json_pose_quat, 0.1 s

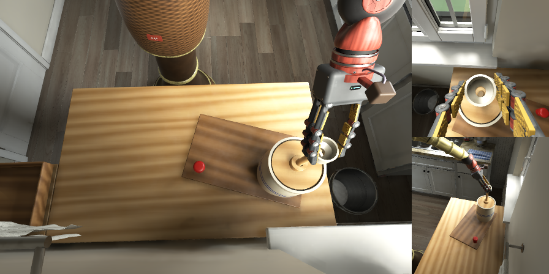R 650 542 367, 57 16 -81, 28 -96 0, 53. Camera 815 314 828, -31 -6 -95, -16 99 -1
{"arm": {"position": [0.650, 0.542, 0.367], "rotation": [0.043, -0.941, -0.132, -0.309], "gripper": 0.053}}

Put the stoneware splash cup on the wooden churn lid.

{"arm": {"position": [0.650, 0.542, 0.362], "rotation": [0.043, -0.941, -0.132, -0.308], "gripper": 0.044}}
